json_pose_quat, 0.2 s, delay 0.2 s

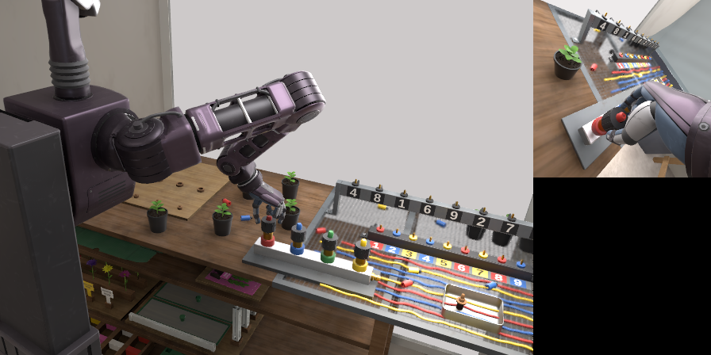R 426 -212 118, 0 -1 -100, 60 -80 0, 28, tips 12 11 104, 12 67 105, 6 36 58, -8 34 50, -18 34 45. Base. Camera -481 -747 773, 76 46 -45, 54 -84 5
{"arm": {"position": [0.426, -0.212, 0.118], "rotation": [0.002, 0.948, 0.319, -0.003], "gripper": 0.028, "thumb": [0.012, 0.011, 0.104], "index": [0.012, 0.067, 0.105], "middle": [0.006, 0.036, 0.058], "ring": [-0.008, 0.034, 0.050], "little": [-0.018, 0.034, 0.045]}, "base": [0.000, 0.000, 0.000]}

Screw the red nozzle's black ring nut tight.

{"arm": {"position": [0.425, -0.212, 0.118], "rotation": [-0.001, 0.740, 0.673, -0.003], "thumb": [0.013, 0.011, 0.104], "index": [0.012, 0.068, 0.105], "middle": [0.006, 0.036, 0.062], "ring": [-0.008, 0.034, 0.054], "little": [-0.018, 0.033, 0.048]}}
